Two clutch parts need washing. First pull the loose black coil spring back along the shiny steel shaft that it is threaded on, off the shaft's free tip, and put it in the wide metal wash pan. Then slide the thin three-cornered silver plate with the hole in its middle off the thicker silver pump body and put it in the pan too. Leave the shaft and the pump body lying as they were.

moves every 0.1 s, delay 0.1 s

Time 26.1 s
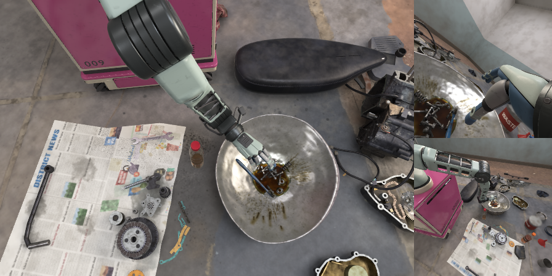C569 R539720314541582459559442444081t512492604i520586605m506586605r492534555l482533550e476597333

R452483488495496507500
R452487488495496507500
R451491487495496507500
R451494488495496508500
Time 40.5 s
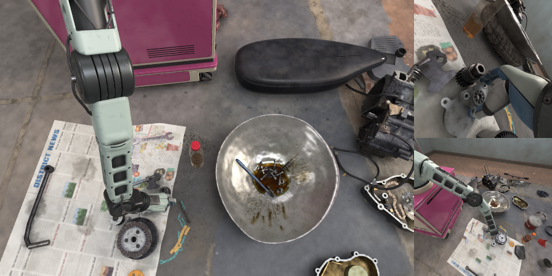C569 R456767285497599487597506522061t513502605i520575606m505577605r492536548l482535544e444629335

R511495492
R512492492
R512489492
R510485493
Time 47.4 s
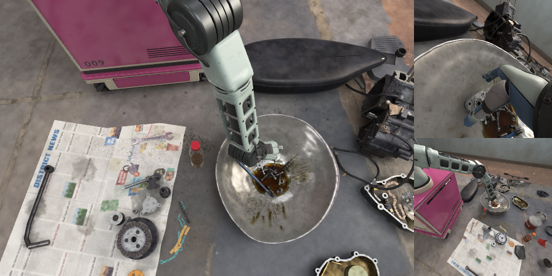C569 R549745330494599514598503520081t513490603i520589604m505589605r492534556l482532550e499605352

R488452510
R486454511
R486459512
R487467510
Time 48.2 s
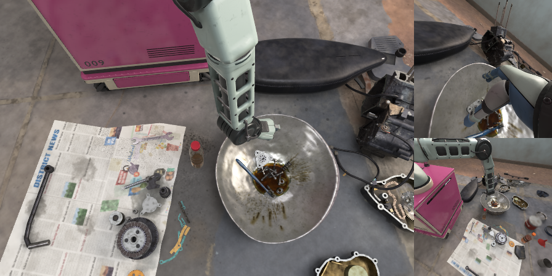C569 R540717338494599514598503520081t513490603i520589604m505589605r492534556l482532551e498569344

hold
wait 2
R500498501
hold
hold
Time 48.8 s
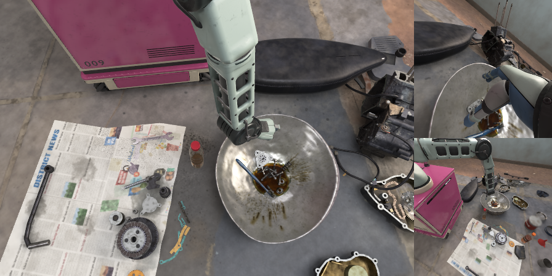C569 R541717338494599514598503520081t513490603i520589604m505589605r492534556l482532551e498569344

hold
hold
hold
hold
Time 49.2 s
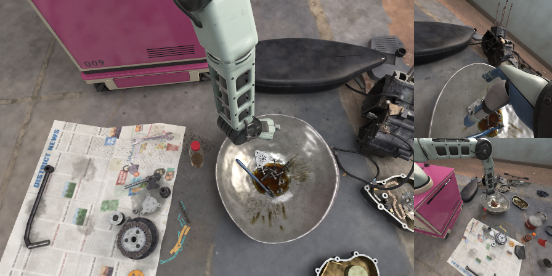C569 R541717338494599514598503520081t513490603i520589604m505589605r492534556l482532551e498568344

hold
hold
hold
hold
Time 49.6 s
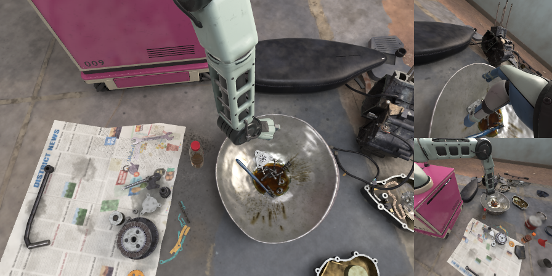C569 R541717338494599514598503520081t513490603i520589604m505589605r492534556l482532551e498568344

done
